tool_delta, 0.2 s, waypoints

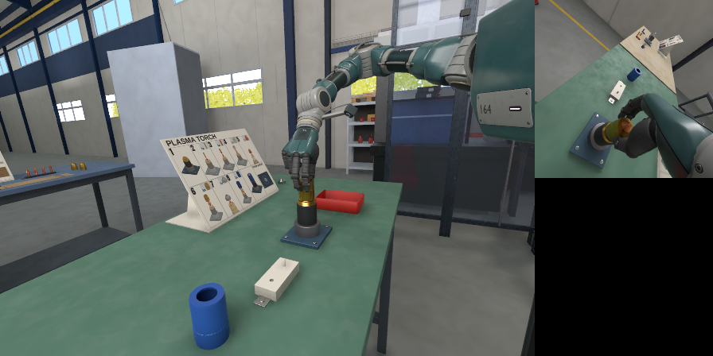R 88 173 610, 0 100 1, -49 1 -87, 31, tips 15 24 124, 24 70 125, 6 71 125, -10 43 56, -22 42 51. Base. Camera 1176, -2 24 97, 100 6 0

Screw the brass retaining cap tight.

R499499500500499526485t501521494i498488497m500487495r500500500l501499501 B500500500
